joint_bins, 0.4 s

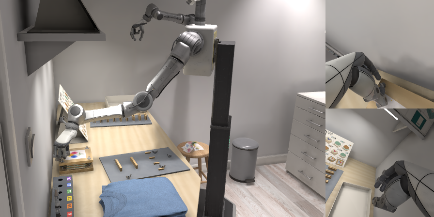R joints 52 95 -30 131 84 -71 46, 550 -366 552, 0 -1 -100, 99 17 0, 22, tips 15 32 134, 26 70 136, 7 70 135, -11 43 71. L joints 27 27 15 47 -21 -66 74, 593 693 70, 1 5 -100, -10 -99 -5, 9, tips 17 -32 122, 18 -68 124, 7 -47 74, -11 -44 66. Torso joints 904. Base. Camera -171 1937 772, 21 -93 -30, -97 -23 2

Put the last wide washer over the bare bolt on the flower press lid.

128 128 128 128 128 128 128 53 128 128 128 128 128 128 128 128 128 128 128 128 116 125 130 164 132 107 118 25 128 127 128 128 128 128 128 129 131 128 129 130 128 128 128 128
